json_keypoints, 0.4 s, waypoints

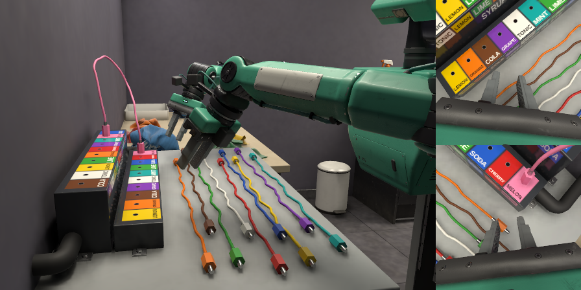R 668 -256 94, 45 25 -86, 76 -61 22, 29. L 658 132 118, 48 -28 -83, -73 -66 -20, 30. Base. Camera 727 880 335, -16 -96 -23, -99 17 0
{"right": {"points": [613.6, -285.5, 196.9, 648.8, -240.4, 88.5, 686.3, -270.8, 99.3]}, "left": {"points": [600.5, 165.4, 218.0, 639.6, 116.0, 112.9, 675.7, 148.5, 122.7]}, "base": [0.0, 0.0, 0.000]}

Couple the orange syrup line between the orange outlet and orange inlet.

{"right": {"points": [634.7, -254.5, 199.1, 643.2, -240.7, 77.7, 687.4, -260.1, 88.6]}, "left": {"points": [624.4, 252.2, 205.4, 634.7, 234.4, 84.6, 677.8, 256.3, 95.2]}, "base": [0.0, 0.0, 0.001]}
